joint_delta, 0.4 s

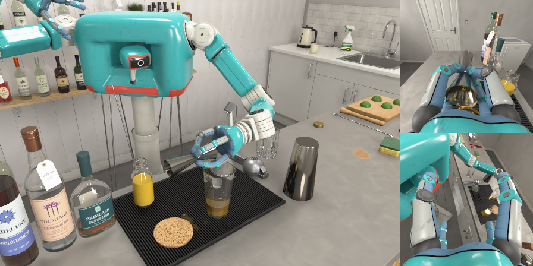R joints 72 45 -20 110 125 -82 96, 325 -67 480, -28 81 -52, 92 7 -38, 126, tips 0 -73 123, 72 0 123, 0 72 123, -72 0 123. L joints 20 44 -3 83 -66 44 -111, 592 347 215, 72 -69 -9, -45 -56 70, 12, tips 0 8 122, 12 0 123, 0 -18 124, -11 0 122. Torso joints 672. Camera 1187 454 577, -88 -15 -45, -17 99 0

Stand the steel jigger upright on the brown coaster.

R501500500499501500500500 L677627283512282550838488t499490494i484500491m500520489r514499492
